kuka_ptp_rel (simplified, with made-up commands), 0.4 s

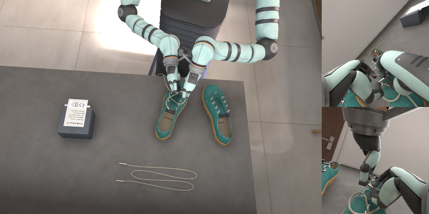R joints 37 16 -46 100 -2 -59 99, 547 48 85, 47 51 -72, 86 -10 49, 0, tips 14 32 90, 16 42 92, 5 37 56. L joints 55 31 -45 103 59 -106 99, 543 70 94, 3 -8 -100, -100 -5 -2, 6, tips 15 -26 91, 15 -53 92, 5 -36 60. Torso joints 252. Base. Camera 1020 49 1014, -39 -5 -92, -28 96 6

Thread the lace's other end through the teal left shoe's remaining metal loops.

R: PTP_REL {A1 1.16, A2 -0.25, A3 -0.04, A4 -0.31, A5 1.33, A6 -2.55, A7 -1.49}
R: GRIP(0.1)
R: SET_middle({middle_x 0.1, middle_y 0.1, middle_z -2.0})
L: PTP_REL {A1 -3.03, A2 4.14, A3 4.84, A4 1.37, A5 0.85, A6 10.59, A7 -6.10}
L: GRIP(7.2)
L: SET_middle({middle_x 0.0, middle_y -0.9, middle_z 2.9})
